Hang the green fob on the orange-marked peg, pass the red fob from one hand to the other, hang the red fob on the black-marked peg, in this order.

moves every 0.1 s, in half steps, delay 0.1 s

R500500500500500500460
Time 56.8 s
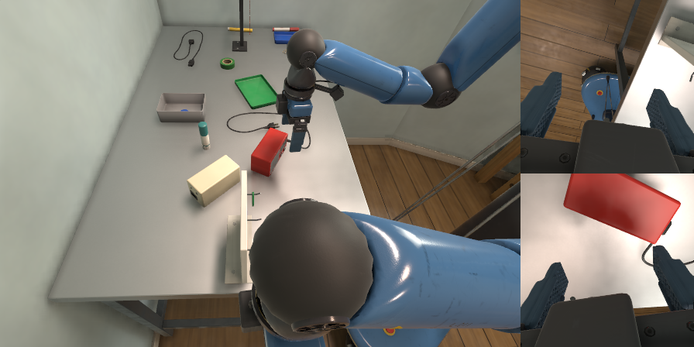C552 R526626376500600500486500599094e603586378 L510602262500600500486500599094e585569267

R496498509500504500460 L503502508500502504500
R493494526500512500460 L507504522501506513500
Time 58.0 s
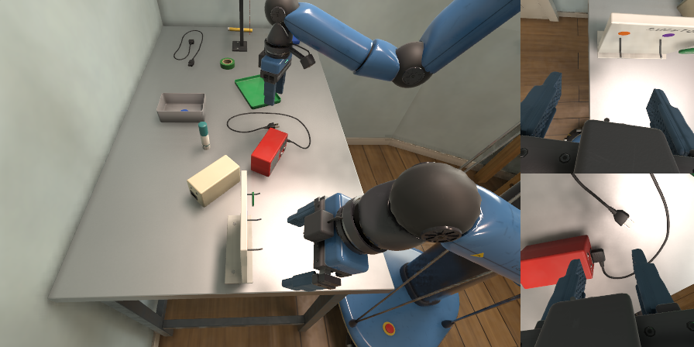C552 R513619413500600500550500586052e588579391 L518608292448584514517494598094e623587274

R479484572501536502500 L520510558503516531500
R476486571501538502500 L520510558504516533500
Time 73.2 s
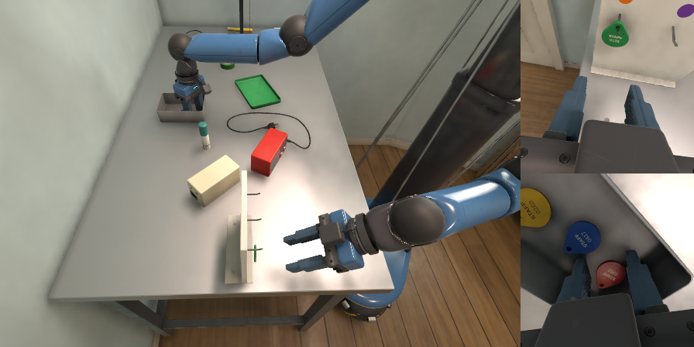C552 R450655431500600500553500585040e528583425 L519629296421561499497498600043e639604326

R501502502500500500500
R501502502500500500496
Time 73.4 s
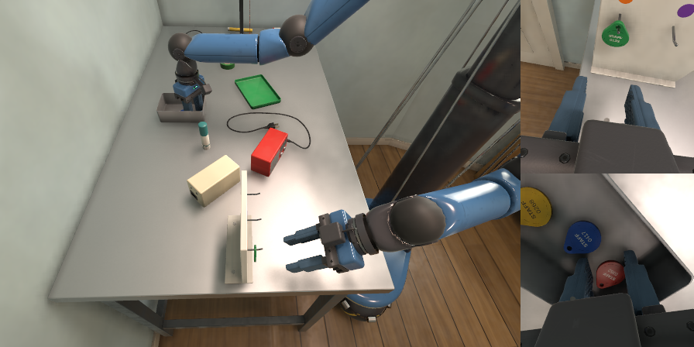C552 R450655430500600500553500585036e528583425 L519629296421561499497498600043e639604326

hold
R500502500500500500496
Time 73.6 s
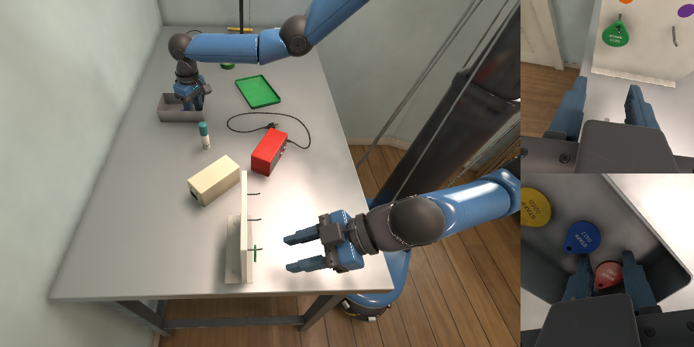C552 R450655431500600500553500585033e528583425 L519629296421561499497498600043e639604326

hold
R500502500500500500496
hold
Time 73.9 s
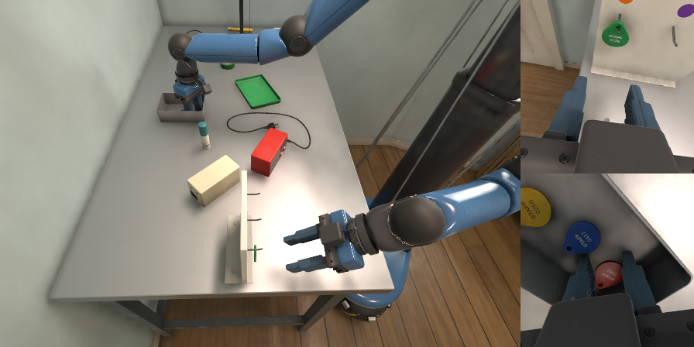C552 R450655431500600500553500585032e528583425 L519629296421561499497498600043e639604326

hold
R499492503 L505494511499512503500
R498480504 L510490524503524505500
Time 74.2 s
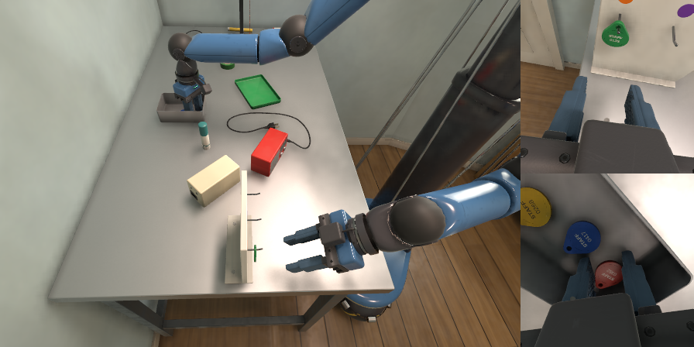C552 R450654431500600500553500585032e528583425 L519629297421561502500498600043e639604327

R498462504 L512488530506530506500
R498446504 L514486534504532507500
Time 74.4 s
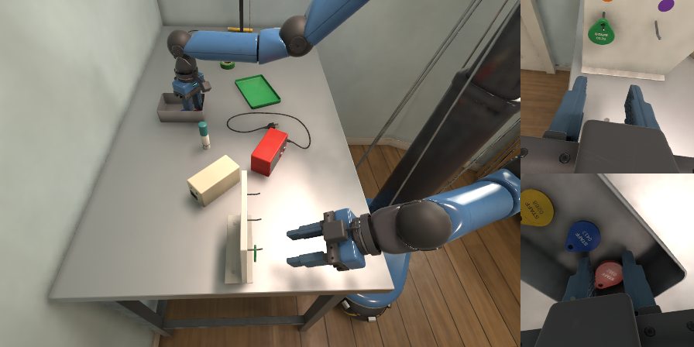C552 R449651431500600500553500585032e529583425 L521628300420559512512496599043e639604327

R499432503 L515484535504534507500
R503428498498500501500 L515484535504534507500
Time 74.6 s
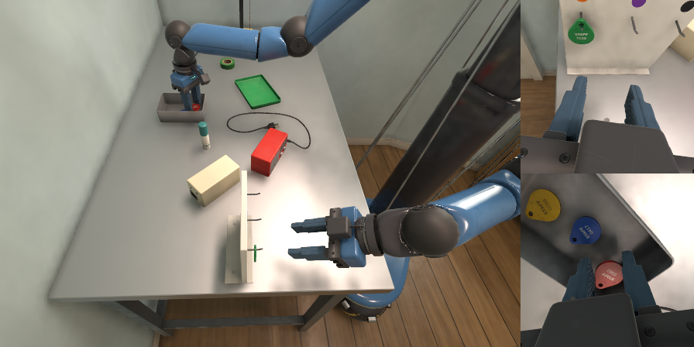C552 R449643432500600500553500585032e529583425 L522626304421557523525495597043e640604326

R515440483492496503500 L514484534504534507500
R530458469485492507500 L515486535506534506500
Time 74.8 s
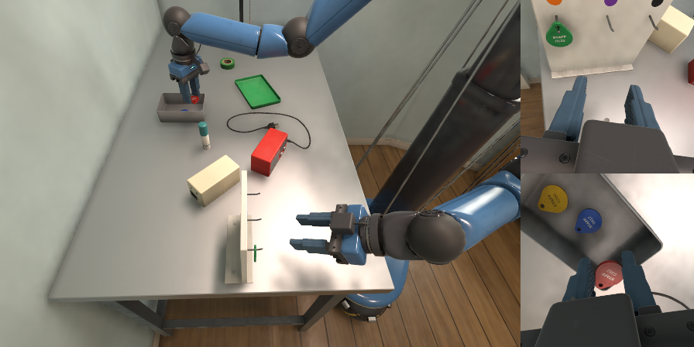C552 R450636430498600497552503585032e531585425 L524624308423554534537494593043e639604326

R546470453479490511500 L515484535506534506500
R559478440473488514500 L515484535505536508500
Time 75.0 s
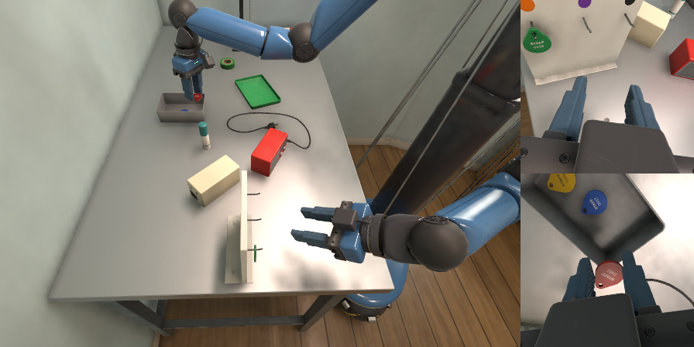C552 R455633425494599490549512586032e537589424 L525623312427551545549493587043e637604325

R566480433470486516500 L515484535505536508500
R568480432469484515500 L516484537504534507500
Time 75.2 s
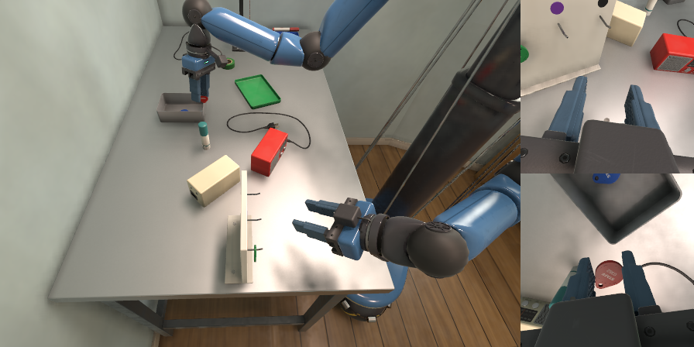C552 R462630418488597479543524587032e546595424 L527621316432548556561494579043e635604323

R567480430469484515500 L516484537504534507500
R567480430468484513500 L516484537506534506500
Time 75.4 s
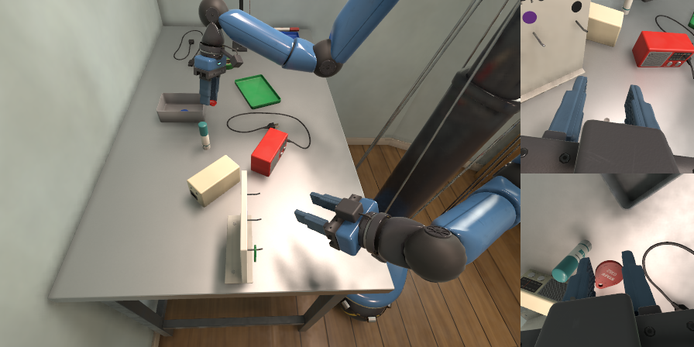C552 R470628410485593467536536586032e554598423 L529619320439545565571494570043e633604322

R569478429467484511500 L516484537506534506500
R570476428467484511500 L516484537504534507500
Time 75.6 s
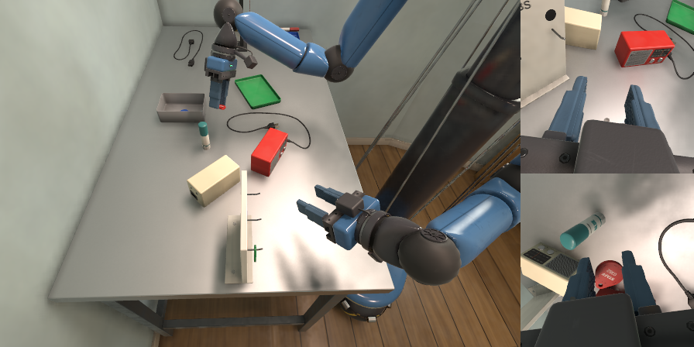C552 R477625402483588456529548583032e562601422 L531617325447542573579495560043e631603321

R573476424466484510500 L516484537504534507500
R573476424465482505500 L516484537506534506500
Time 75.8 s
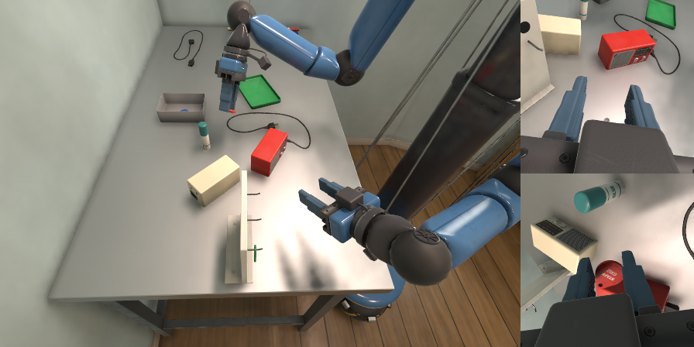C552 R485623394482581444522559578032e571603421 L532616329456540580587496550043e628603320

R573476424466482502500 L516484537506534506500
R573476424467482500500 L518484536504534507500
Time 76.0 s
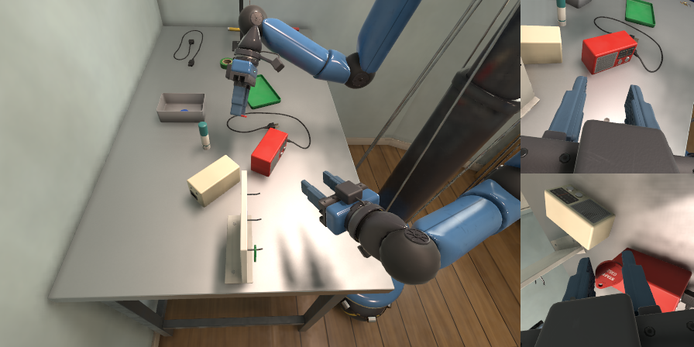C552 R494620386486573433516568571032e577604421 L534614333466537586593497538043e625602319

R574476426467482497500 L516486533503530505500
R574474426468482494500 L512488528503524505500
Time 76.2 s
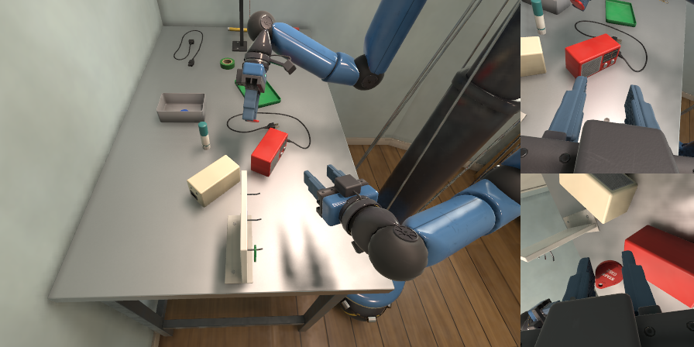C552 R502617378491565425512576564032e583604420 L536612337476535590596499526043e622601318

R574474426467482492500 L507494515502514503500
R576474425467480492500
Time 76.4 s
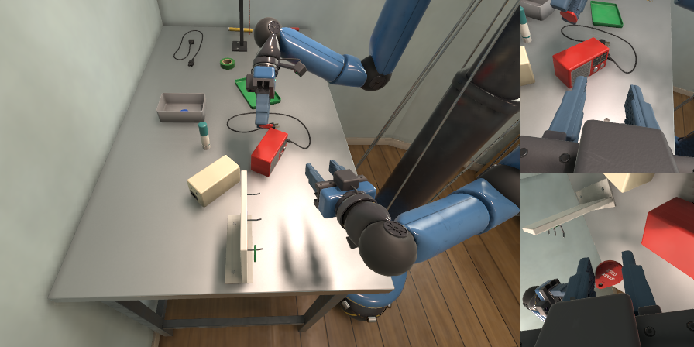C552 R510614370498556417510583555032e588604420 L537612339481534592598500520043e620601318

R576474425469480491500
R574474426469482491500 L502500499
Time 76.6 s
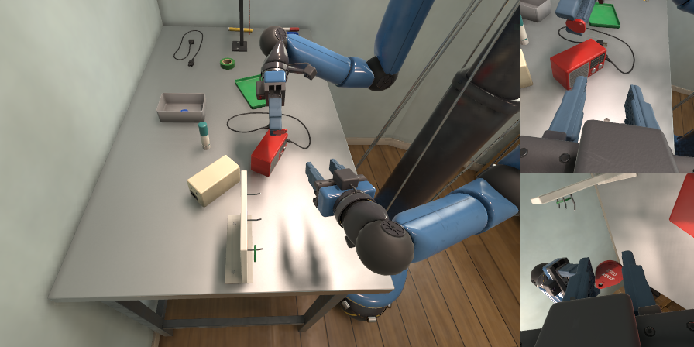C552 R518612361506546411509588546032e592604421 L537611339481534592598500520043e620601318

R566476433471484492500
R557480443475486494500
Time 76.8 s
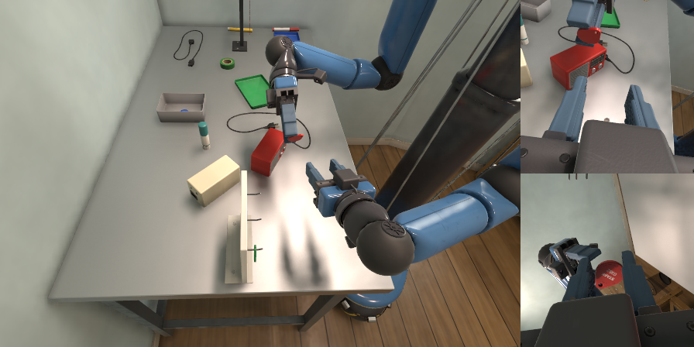C552 R526609354513536408509592537032e595604422 L537612338481534592598500520043e620601318

R542486457481488496500
R526492474488492496500
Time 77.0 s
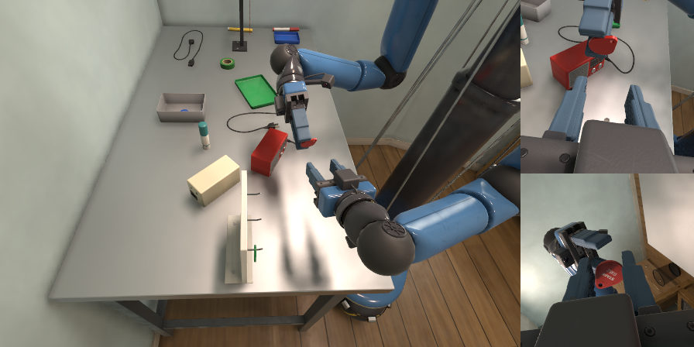C552 R531607349518529406509595530032e597604422 L537612338481534592598500520043e620601318

R513496487
R504498495497500499500
